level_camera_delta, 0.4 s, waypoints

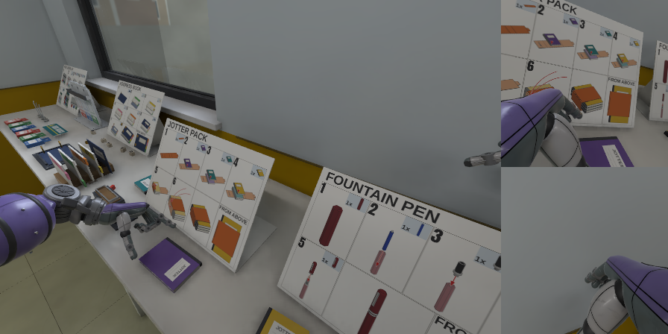R 412 189 338, -36 57 73, 90 0 44, 96, tips 15 -12 123, 21 105 124, 4 106 126, -13 107 122. L -244 461 389, 63 64 -43, -57 1 -82, 70, tips 15 12 123, 16 -102 125, 7 -44 74, -10 -41 66. Base. Head 19 33. Camera 529, 0 54 84, 100 0 0

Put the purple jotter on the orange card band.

Rt500500500i500500500m500500500r500500500 L500555501500500500500t500501500i500497499m500500500r500500499 B500500500
